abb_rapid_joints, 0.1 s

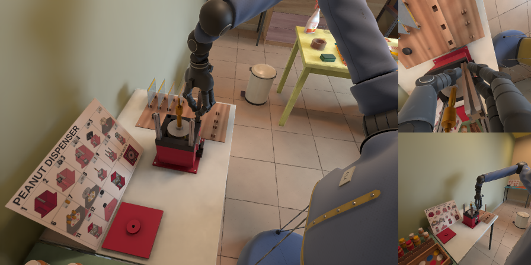R joints 133 31 -120 113 -70 33 -3, 678 -134 213, -4 2 -100, -99 15 4, 5, tips 0 -16 176, 15 14 179, -15 9 177. Torso joints 497. Base. Camera 402 451 788, 28 -61 -74, -89 -46 5
MoveAbsJ [132.9,31.1,-119.9,112.9,-69.9,33.2,-3.2], vmax, fine, tool0;
g_MoveTo 4.6;
Set_thumb [0.0,-15.8,176.2];
Set_index [15.2,13.8,178.8];
Set_middle [-15.2,8.7,177.4];
Set_torso [496.9];
Set_base [0.0,0.0,0.0];

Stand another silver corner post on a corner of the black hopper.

MoveAbsJ [132.4,30.1,-120.3,111.7,-70.7,34.4,-3.0], vmax, fine, tool0;
g_MoveTo 0.0;
Set_thumb [0.0,-8.1,173.3];
Set_index [15.2,1.9,173.9];
Set_middle [-15.2,7.2,176.9];
Set_base [0.0,-0.1,0.0];
